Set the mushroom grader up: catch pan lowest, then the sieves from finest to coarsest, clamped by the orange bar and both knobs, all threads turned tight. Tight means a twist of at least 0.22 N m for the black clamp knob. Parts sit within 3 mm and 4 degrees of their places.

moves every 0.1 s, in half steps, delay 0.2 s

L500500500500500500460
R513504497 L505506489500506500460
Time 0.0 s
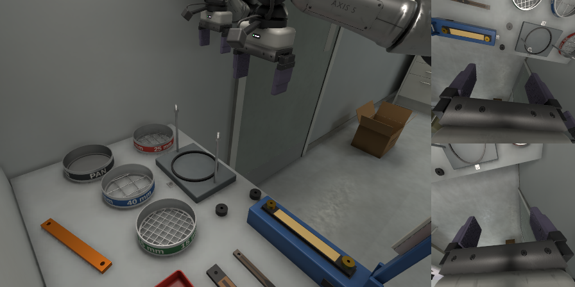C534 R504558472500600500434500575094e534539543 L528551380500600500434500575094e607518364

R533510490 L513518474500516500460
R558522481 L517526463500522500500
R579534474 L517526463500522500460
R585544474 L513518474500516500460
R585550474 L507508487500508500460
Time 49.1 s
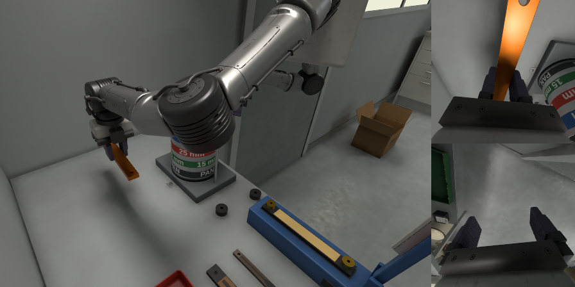C534 R537635515500600500532500595094e614604536 L441612403500600500582500557027e497551345

L538442621500526500500
L538444621500526498500
L538444621500526498500
L537444618500526500500
L536446614502526500500
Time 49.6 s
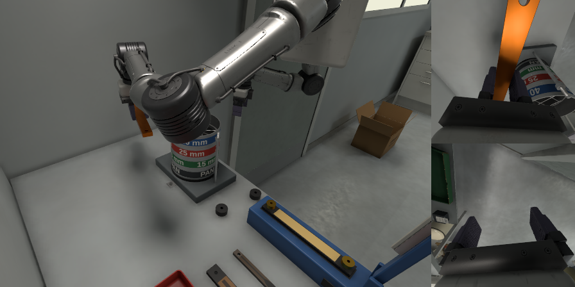C534 R537635515500600500532500595094e614604536 L451598434500600499593500537027e486556361

L534450605502524500500e452494585
L527462583500518500500e457478566
L517472556500512500500e470480546
L508486527
L504494507500502498500
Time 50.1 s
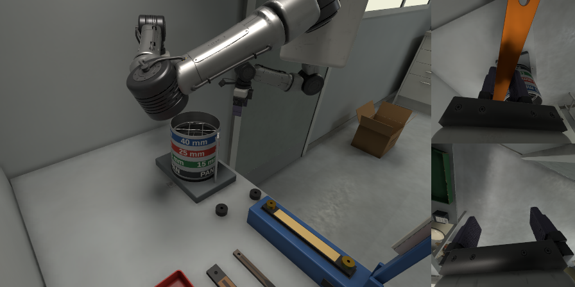C534 R536635515500600500532500595094e614604536 L458587458499600500598501519027e475555379

hold
L498500500
hold
L500500500 B500499505
B499498513
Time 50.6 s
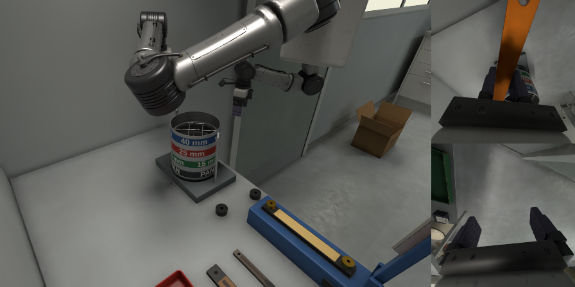C534 R537635515500600500532500595094e614604536 L459586459500600500598500518027e474555380

B498497523
B498496533
B497495542
B496494550
B495493558
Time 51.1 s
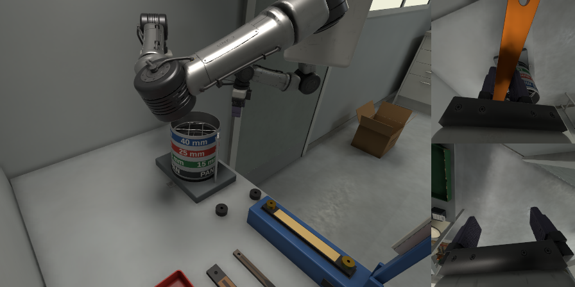C534 R533635512500600500523500597094e609604540 L461586449500600500596500527027e484555372

B494492565
B493492571
B492492576
B492491581
B491491583
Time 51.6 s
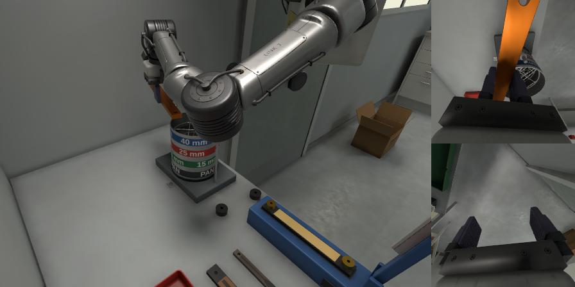C534 R527635502500600500500500600094e594604547 L472586424500600500587500549027e512555354

B489492585
B489493585
B489493585
B488494583
B488495580
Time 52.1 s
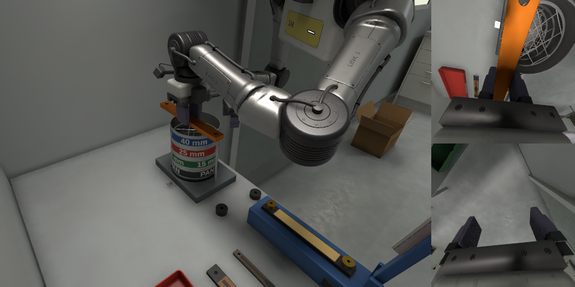C534 R525635487500600500470500595094e574604550 L495586396500600500568500573027e554555342

B489496576
B490497571
B491498565
B492498558
B493499551
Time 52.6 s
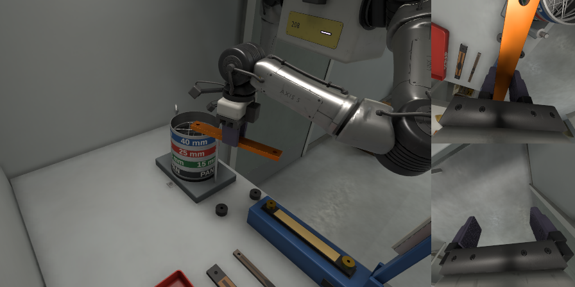C534 R527635472500600500445500584094e559604546 L523586376500600500546500589027e595555340

B494500542
B496500533
B497499523
B498500513
hold
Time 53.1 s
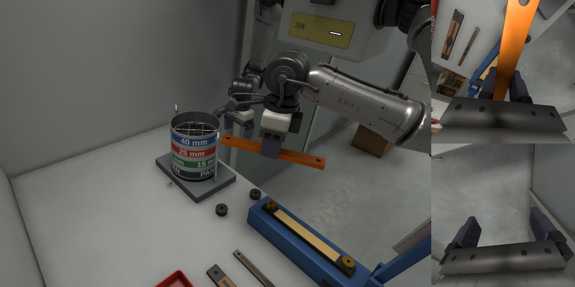C534 R531635464500600500434500575094e551604542 L540586369500600500533500594027e616555343

hold
hold
hold
hold
hold
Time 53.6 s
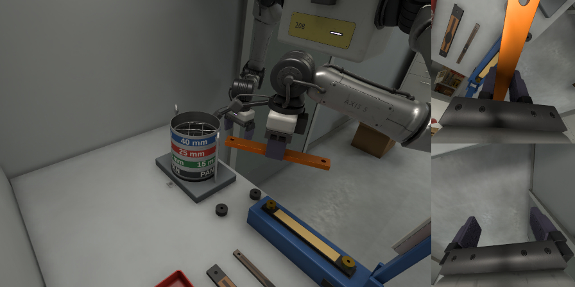C534 R531635464500600500434500575094e551604541 L541586369500600500533500595027e617555343

hold
hold
L483492518500506500500e476482496
L464484538500512500500e451476498
L439474565500518500500e419464505
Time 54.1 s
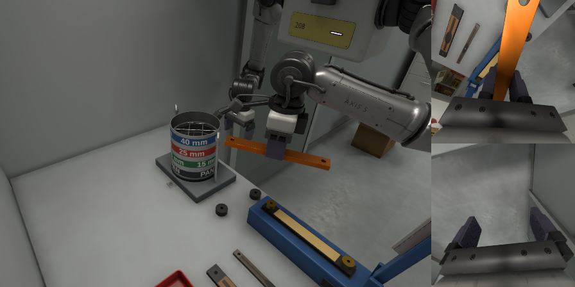C534 R531635464500600500433500575094e551604542 L540586370500600500534500594027e616554343

L424472584500522500500e396470520
L412474596500526500500e382478537
L411482600500528500500e382476545
L409490601500528500500e384468552
L410498599500528502500e392476562
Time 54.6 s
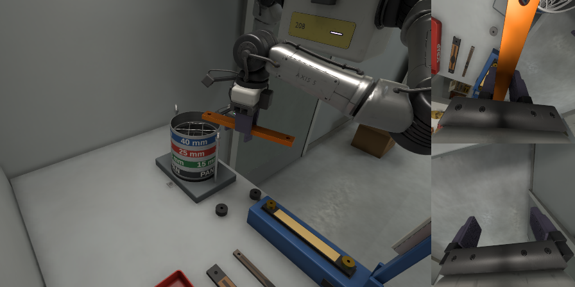C534 R531635464500600500433500575094e551604541 L520580391501600500552500585027e589546349

L409508601502528500500e399490576
L411516600502528500500
L423530586500524502500
L440540566500520502500
L466544537
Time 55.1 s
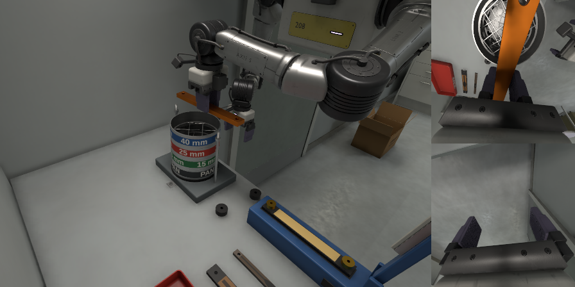C534 R531635464500600500433500575094e551604541 L497583415501600500571500570027e564543368

L484540517502504500500
L496526501
hold
hold
hold
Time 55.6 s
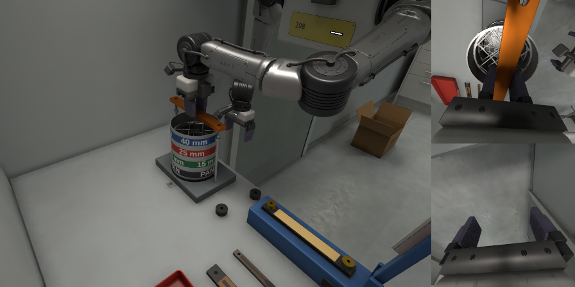C534 R531635464500600500433500575094e551604542 L493591420500600500575500566027e560547374

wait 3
L500500500
L500502500500502500500
L500504500
L500506500
L500508500
L500510500
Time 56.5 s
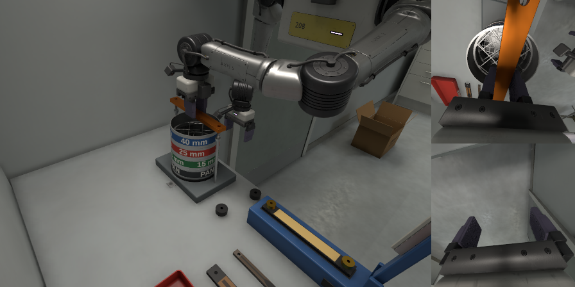C534 R531635464500600500433500575094e551604542 L493592420500600500575499566027e560547374

L500510500
L500510500
L500510500
L500512500
L498512500
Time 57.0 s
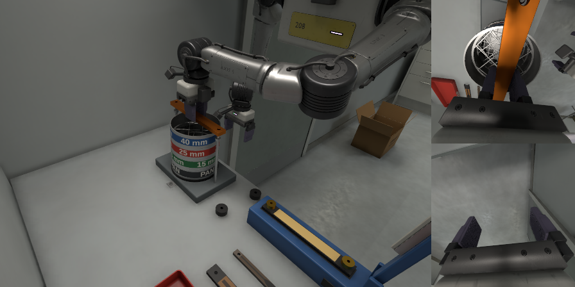C534 R531635464500600500433500575094e551604542 L493595420500600500575499566027e561549375

L498510500
L500510500
L502510500
hold
L500502500
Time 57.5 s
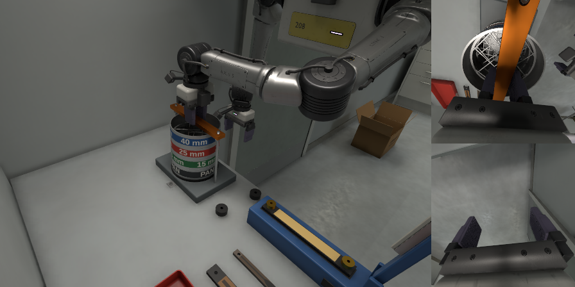C534 R531635464500600500433500575094e551604542 L493598420500600500575500566027e561550375

hold
hold
L500498500
hold
hold
hold
L500500500500500500516
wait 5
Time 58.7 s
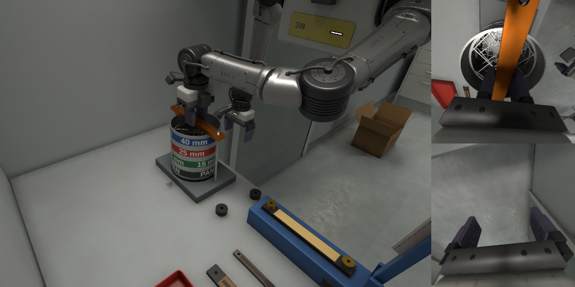C534 R531635464500600500433500575094e551604542 L493598420500600500575500566040e561550375

L500494500
L500474500
L503454497
L517444488
L538452472
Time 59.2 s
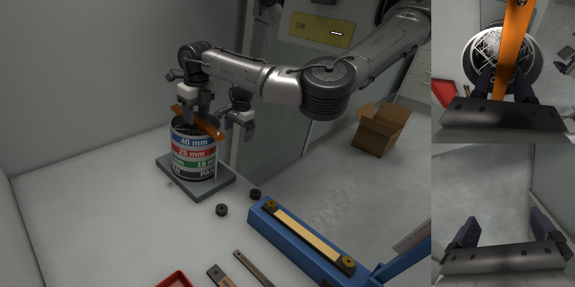C534 R531635464500600500433500575094e551604542 L493594420500600500575499566043e561548374

L564474456
L583496446
L593506441
L593508441
L591512440
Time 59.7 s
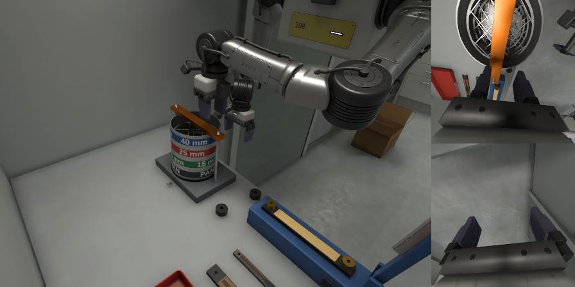C534 R531635464500600500433500575094e551604542 L510588410500600500575500566043e574548360

L589520440e591500442
L591526442e595502447
R501498494500496500460 L589528442
R504494476500486500500 L589530442
R506488450500474500500 L589532442
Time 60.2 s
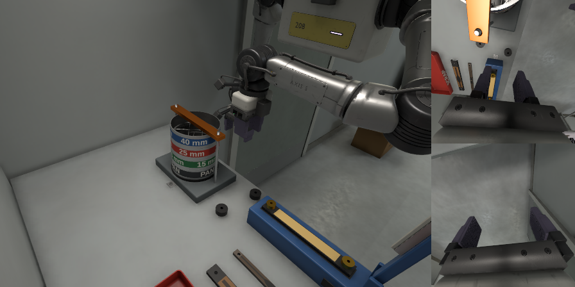C534 R531635463500600500432500573094e551604541 L536593393500600500575500566043e599549346

R510484418500458500500 L589530442
R513482396500446500500 L589530442
R514486384500438500500 L587532441
R515490380500434500500 L586534443
R518498379500434500500 L586536445
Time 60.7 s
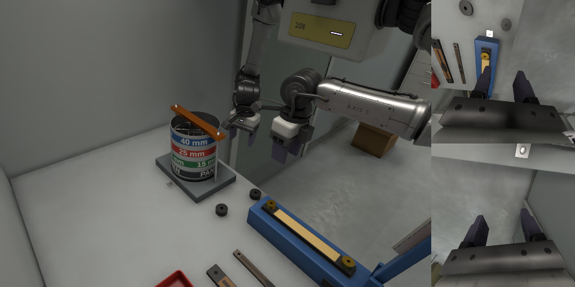C534 R534631442500600500410500543054e541607521 L556601380500600500575500566043e627548339

R518504379500434500500 L586538445
R518510379498434500500 L586540443500498500500
R515516382498436500500 L584540445e591468508
R515522390500440500500 L581540446
R513524404500448498500 L574538450
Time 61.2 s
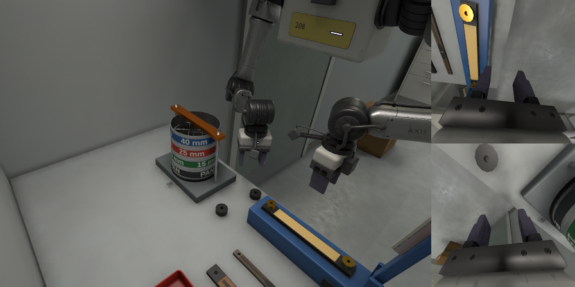C534 R539633411500600500401500485054e530602491 L579611366500600500575500566043e653543340

R510522428499462498500 L559532463
R507516456498476500500 L539520477
R500510482498488500500 L517510490
R501502494
hold
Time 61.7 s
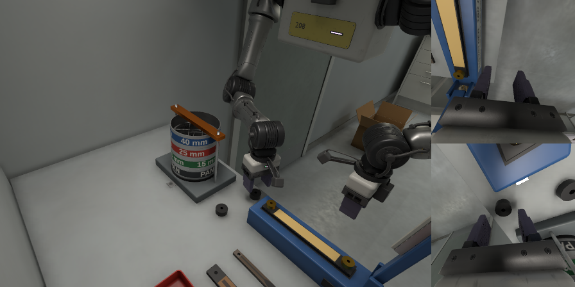C534 R541637395500600500411500455054e529596475 L592617357500600500575500566043e665538343

hold
hold
L500500500
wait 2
Re492496498
Re462484495
Re435470488
Re424462481
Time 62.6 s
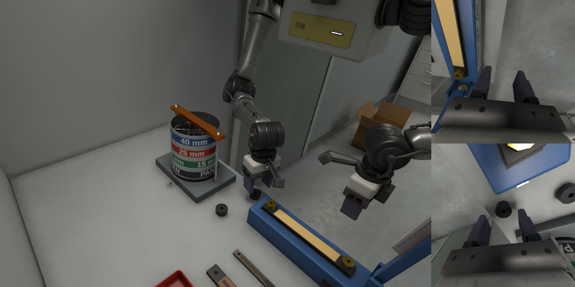C534 R542637395500600500411500455054e526595475 L592617357500600500575500567043e665538343

Re427454478
Re432450475
Re437444470
Re442440467
Re448434462
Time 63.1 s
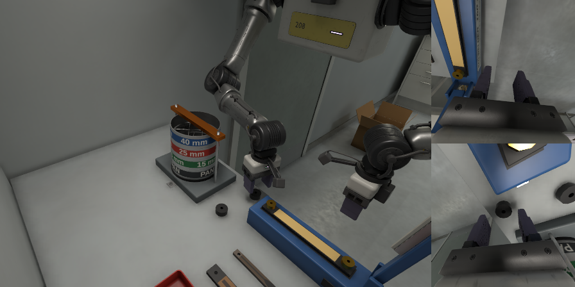C534 R541637395500600500411500455054e508583469 L592617357500600500575500567043e665538343

Re454432460
Re461430457
Re470426455
Re479424453
Re487422452
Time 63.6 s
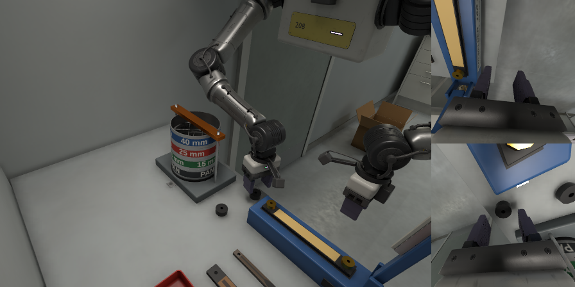C534 R541638395500600500411500455054e497566459 L592617358500600500575500566043e665538343

Re494422451
Re502422449
Re513424448
Re517434455
hold
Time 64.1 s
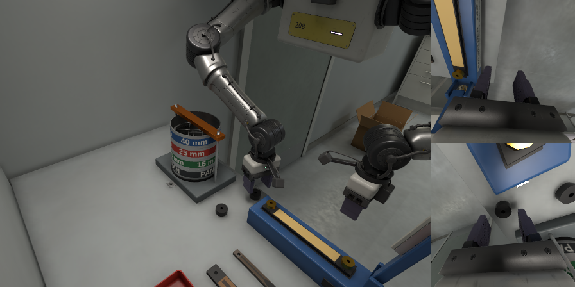C534 R541638395500600500411500455054e497545446 L592617358500600500575500566043e665538343

hold
hold
hold
R500504500
R500526498e506534510
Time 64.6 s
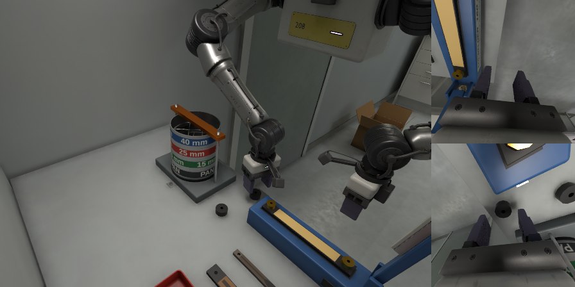C534 R541637395500600500411500455054e498541443 L592617358500600500575500566043e665538343

R500548498e513556514
R500552500e514562518
R500542500e509550521
R498524500e505532514
Re503512505 L500500500
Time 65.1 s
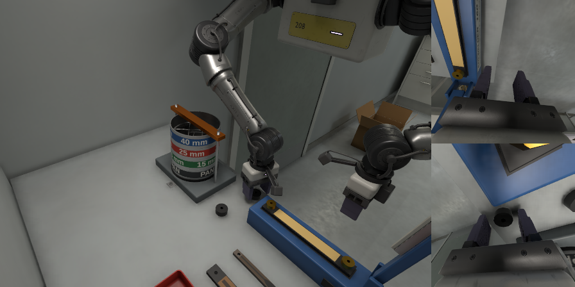C534 R541646395500600500411500455054e500553447 L592617358500600500575500567043e665538343

hold
R500498500500500500460
R502500500500500500460
R502500500500500500460
R500500500
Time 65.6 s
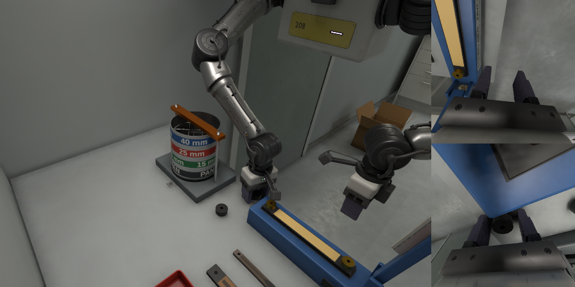C534 R541648395500600500411500455054e501554447 L592617357500600500575500567043e665538343

R500500500500500500460
R500500500500500500460
R500500500500500500467
hold
hold
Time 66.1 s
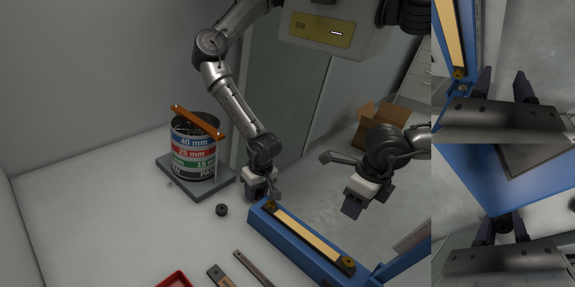C534 R541648395500600500411500455033e501554447 L592617358500600500575500567043e665538343

hold
R500478500
R496452499500498500500
R487422493500492500500
R477404486500486500500
R466392479500480500500e464422497
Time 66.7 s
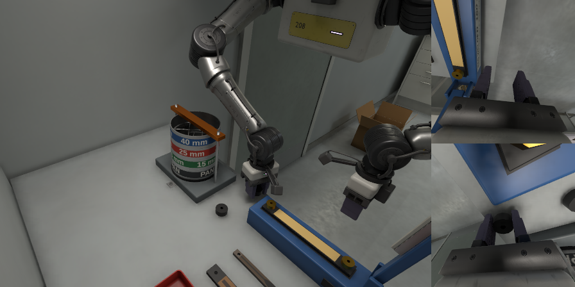C534 R540639394500600500412500453033e497548447 L592617358500600500575500567043e665538343

R459390475500474500500e465418500
R455390472502470500500e470422503
R451394471502466500500e473430508
R437406464500458500500e477440511
R423424454500450500500e486456505
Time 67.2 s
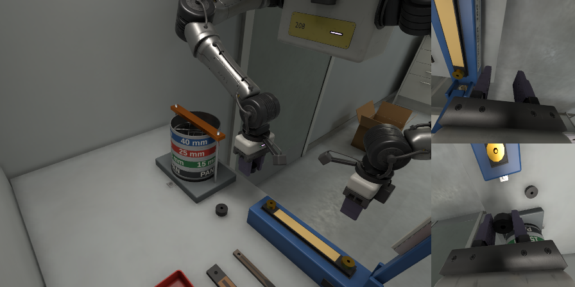C534 R530611388500600500425500434033e488529448 L592617357500600500575500567043e665538343

R412436447500444500500e494468500
R407442444500438500500
R405446443500436500500
R407448444500436500500
R413450445498440501500
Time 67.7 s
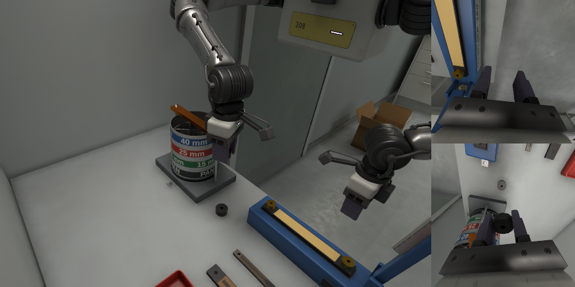C534 R508594374500600501467501406033e486521448 L592617358500600500575500567043e665538343

R419454451498446501500
R437464464500458502500
R459478475500472502500
R481490487500484500500
R495498497500494500500
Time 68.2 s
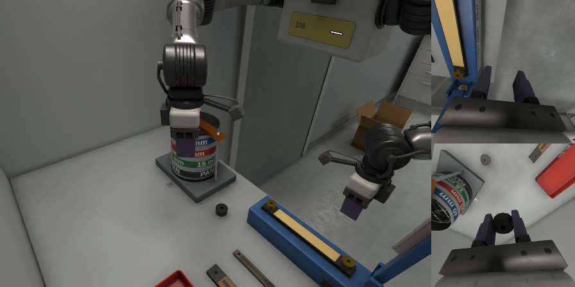C534 R490583363500600500508500400033e492520443 L592617357500600500575500567043e665538343

hold
hold
B499500499
B496500491
R500500500 B488500477
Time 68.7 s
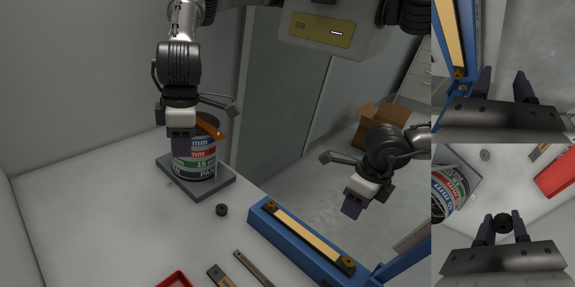C534 R489583363500600500510500401033e492521443 L592617357500600500575500566043e665538343

B479500460
B471499446
B465498436
B462496429
B461494427
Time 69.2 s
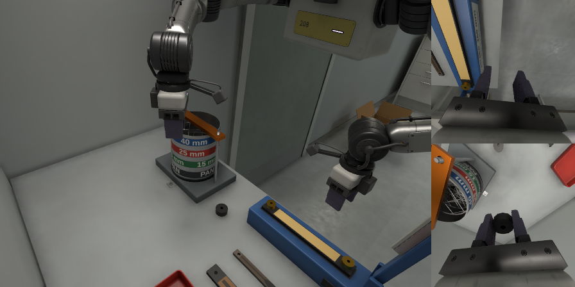C534 R482583388500600500495500400033e497521467 L583617367500600500584500555043e653538342

B463493430
B467492437
B474492448
B482493462
B491496479
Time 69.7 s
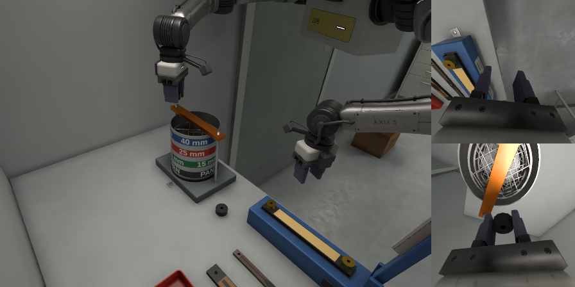C534 R476583433500600500472500404033e509521506 L570618389500600500594499533043e632538348

hold
hold
hold
hold
hold
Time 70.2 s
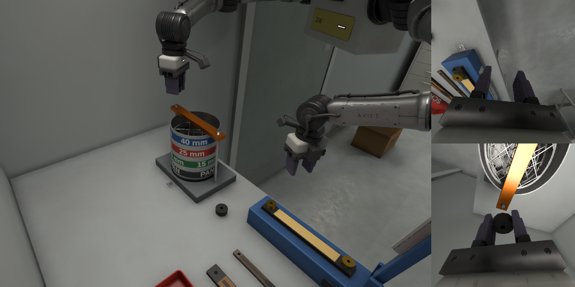C534 R476583439500600500468500405033e512521511 L567617392500600500595500530043e628538349

hold
hold
hold
R502520500 L484500496500486500510
R502538500 L465500491500472500500
R502546500 L440502485500454500500
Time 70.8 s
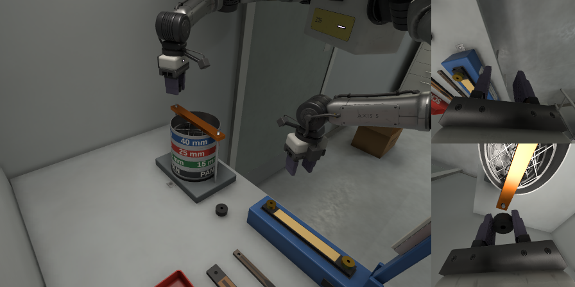C534 R476583439500600500468500405033e512521511 L567617392500600500595500531043e628538349

R500534502 L422504481500440500500
R500520502 L411508478500430500500
L409514477500428500500
R498500500 L409518475500428500500
L409522475500428502500
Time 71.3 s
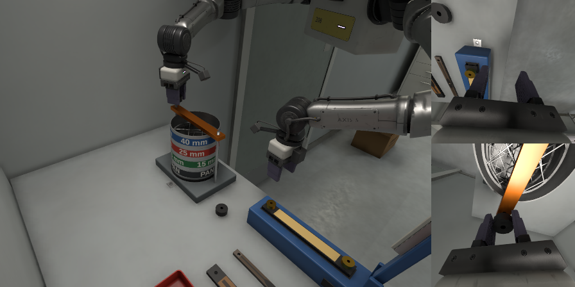C534 R476592440500600500468500405033e513526510 L550619387501600501569499572053e616544352

L409532475498428501500
L411542478498428500500e429534538
L415556479500430500500
R500500500 L420562480500438502500
L442556486500452502500
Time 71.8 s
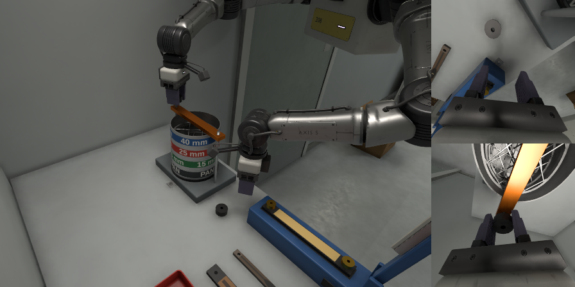C534 R476592440500600500468500405033e513526510 L526627381501600501512499599053e598554361

L461540490498468501500
L481520493498484501500
hold
L500500498500500500500
hold
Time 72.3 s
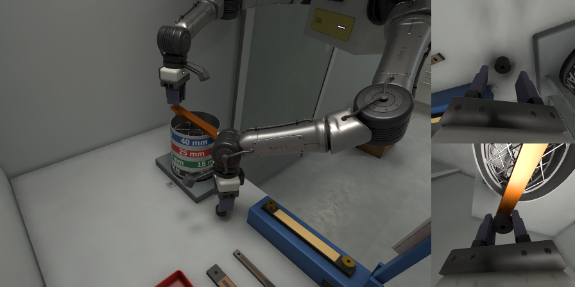C534 R476592440500600500468500405033e513526510 L515637378500600500479500598053e590559369

hold
hold
R498502500
R497504497
R499506498
R500508498
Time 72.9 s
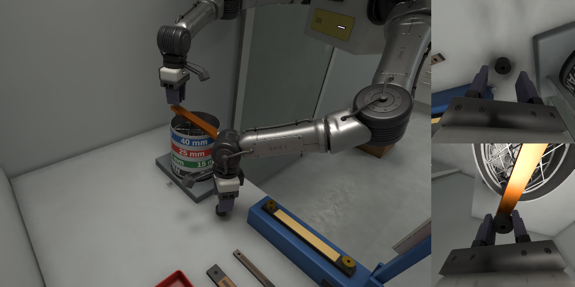C534 R476592440500600500468500405033e513527510 L515637378500600500480500598053e590559369

R500510500
R500508500
R500506500
R500506500
hold
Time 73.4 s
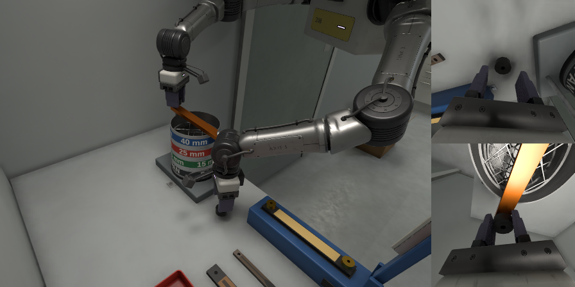C534 R476594439500600500468500405033e514528509 L515637378500600500480500598053e590559369

hold
L500526500
L498550500
L500556502
L500540502
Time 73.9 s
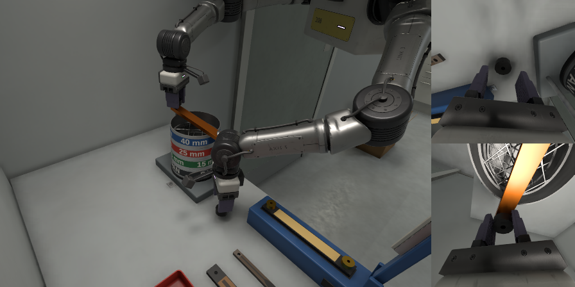C534 R476594439500600500468500405033e514528509 L515641378500600500480500598053e589562371

L500522500
L500508500
hold
L500500500500500500460
L500500500500500500460
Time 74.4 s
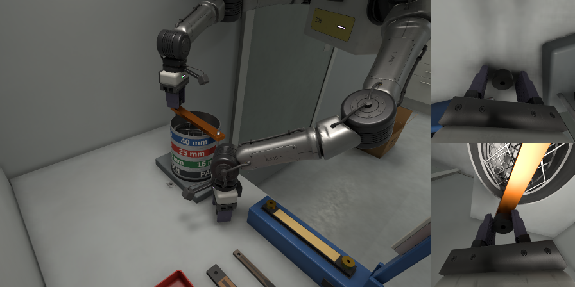C534 R476594439500600500468500405033e514528509 L515648378500600500480500598053e588564374

L500500500500500500460
L500500500500500500460
L500500500500500500460
hold
hold
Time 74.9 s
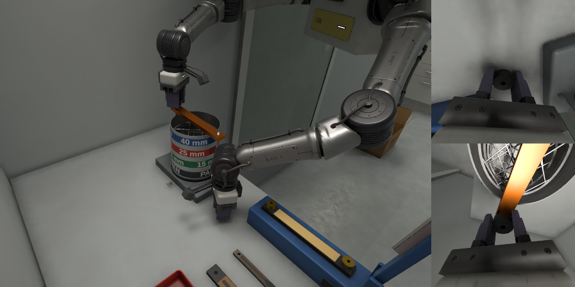C534 R476594439500600500468500405033e514528509 L515648378500600500480500598034e588565374

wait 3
L500474500
L500446502
L498412501500496500500e513456462
L498388508500494500500e514446458
L498372510500492500500e514444460
